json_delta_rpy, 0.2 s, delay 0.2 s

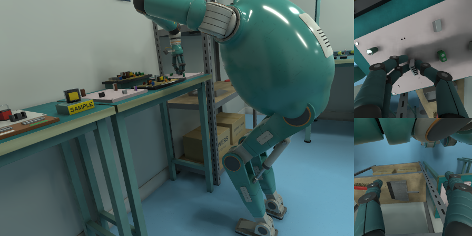R 220 -283 1035, 1 -1 -100, 0 100 -1, 126, tips 0 -75 146, 12 74 147, -12 74 147. L 472 -1 836, 1 0 -100, 94 -35 1, 10, tips 0 12 146, 12 -18 146, -12 -12 148. Base. Camera -321 1001 949, 62 -73 -29, -78 -61 -12

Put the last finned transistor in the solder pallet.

{"left": {"position": {"x": -0.2, "y": 0.1, "z": 3.0}, "grip": 0.00}}
